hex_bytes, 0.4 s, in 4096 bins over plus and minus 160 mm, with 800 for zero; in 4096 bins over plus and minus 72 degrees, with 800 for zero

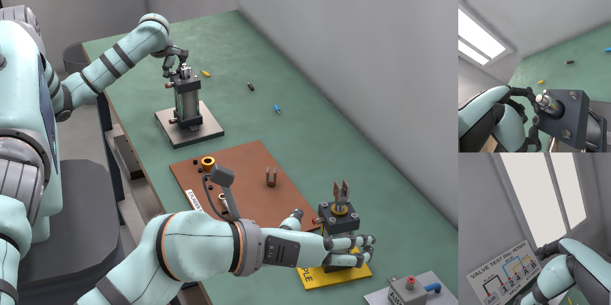R 113 575 565, 56 39 73, 80 -4 -59, 81, tips 13 -10 103, 18 89 104, 3 90 105. L -174 903 1476, 0 100 0, -18 0 -98, 3, tips 5 -27 90, 24 -49 92, 6 -37 59. Base. Camera 1066, -2 62 78, 100 3 0

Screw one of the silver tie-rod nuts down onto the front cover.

8037FD8028008008000008008008008008008008008008007FF7FB803800800800E2089A8118007867E0800800800800800800800
